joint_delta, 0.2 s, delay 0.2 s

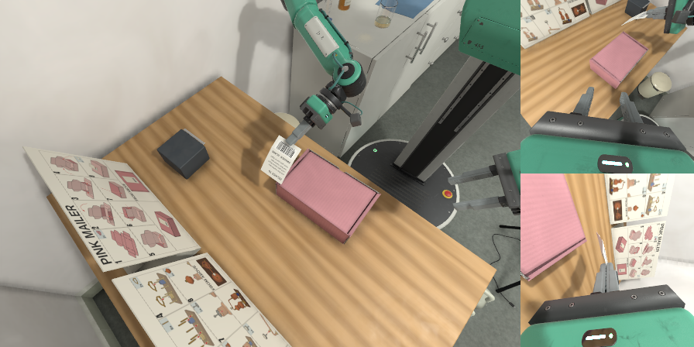R joints 53 60 -77 125 5 -75 -10, 600 -301 189, 84 -17 -52, 53 2 85, 0. L joints 109 45 -128 130 41 -27 60, 502 75 233, 39 -59 -70, -83 -56 1, 50. Torso joints 709. Base. Camera 948 -46 770, -33 -37 -87, -68 73 -6

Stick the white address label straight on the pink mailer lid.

R499344472520457328513499 L500500500500500500500500 B500500500
